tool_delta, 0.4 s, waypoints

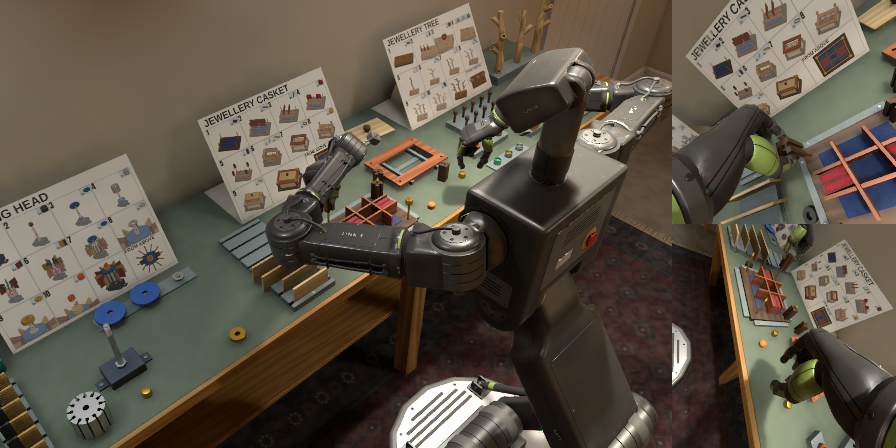R 354 996 1350, -1 100 2, -100 -1 -2, 18, tips 15 23 125, 16 70 126, 7 43 74, -10 40 66, -21 39 59. L -35 999 1225, 3 100 -1, 70 -3 -71, 11, tips 15 -27 124, 15 -60 125, 6 -45 63, -10 -42 56, -22 -42 51. Base. Camera 1125, -1 67 75, 100 1 0

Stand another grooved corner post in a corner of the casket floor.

R500500500500500500499t500500500i500500500m500500500r500500500l500500500 L499499516500500500489t501487497i502512496m500500500r500500500l500500500 B500500500
